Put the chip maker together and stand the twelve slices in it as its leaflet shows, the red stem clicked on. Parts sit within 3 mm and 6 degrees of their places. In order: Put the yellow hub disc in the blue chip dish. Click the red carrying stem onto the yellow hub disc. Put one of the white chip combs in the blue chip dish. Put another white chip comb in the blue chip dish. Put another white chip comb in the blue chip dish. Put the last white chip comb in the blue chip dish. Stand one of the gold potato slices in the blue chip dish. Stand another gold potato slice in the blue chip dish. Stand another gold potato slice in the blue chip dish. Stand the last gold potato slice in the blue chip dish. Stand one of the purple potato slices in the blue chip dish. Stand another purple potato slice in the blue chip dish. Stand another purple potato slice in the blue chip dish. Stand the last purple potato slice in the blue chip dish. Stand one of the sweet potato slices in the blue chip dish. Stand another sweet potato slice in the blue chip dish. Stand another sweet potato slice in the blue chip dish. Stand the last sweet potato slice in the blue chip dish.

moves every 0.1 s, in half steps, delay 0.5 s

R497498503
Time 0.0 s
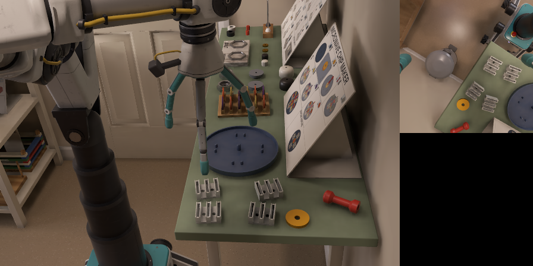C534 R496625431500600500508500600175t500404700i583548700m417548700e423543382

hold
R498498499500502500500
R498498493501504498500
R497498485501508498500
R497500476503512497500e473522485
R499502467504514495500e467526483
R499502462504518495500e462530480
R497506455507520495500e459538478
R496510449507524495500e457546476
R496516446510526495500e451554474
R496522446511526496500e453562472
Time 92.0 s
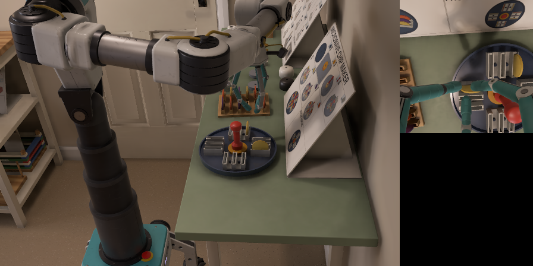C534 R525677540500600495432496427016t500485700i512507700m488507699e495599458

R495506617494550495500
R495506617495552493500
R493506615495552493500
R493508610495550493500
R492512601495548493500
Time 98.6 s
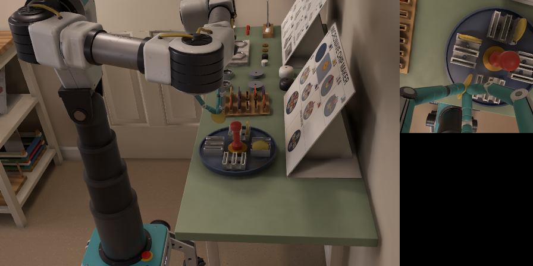C534 R498675534512599497462501407001t500491700i505504699m495504699e491594449

hold
hold
hold
hold
R499498504
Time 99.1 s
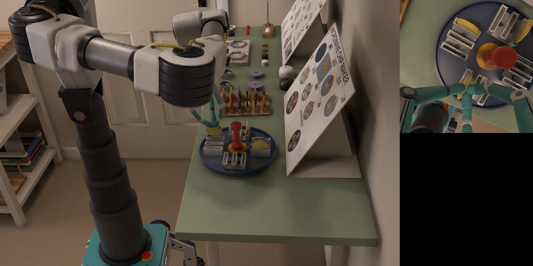C534 R495681528513599498483500401001t500491700i505504699m495504699e487596442

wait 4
R499498502501496498500
R500500500504494498500
R498502499
R497504500
R499504502
R499506502
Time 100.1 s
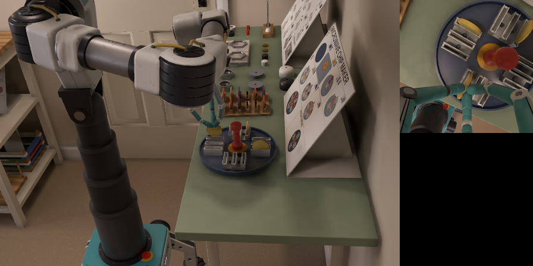C534 R495681528513599498484500401001t500491700i505504699m495504699e488596442

R499510502
R499516502
R497524503
R497528503
R497524503
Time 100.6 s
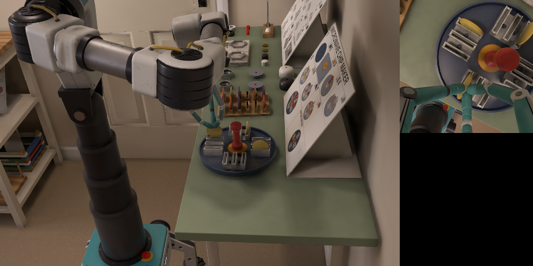C534 R495682528514599500486502401001t500491700i505504699m495504699e487597440

hold
hold
Rm505496498
hold
hold
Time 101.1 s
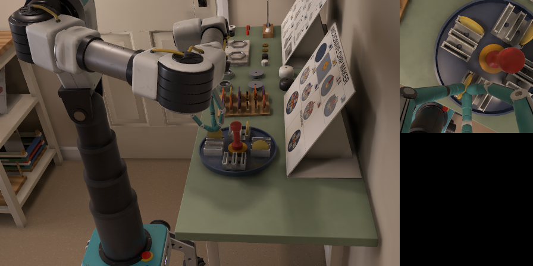C534 R495686528514599500486502401001t500491700i505504699m495504699e486599441

Rt500503499i497498499m503498499
Rt500499500i500499500m500499500
Ri501500500m499500500
Rt500499500i501501500m499501500
Rt500498500i502501500m498501500
Rt500497500i503501500m497501500
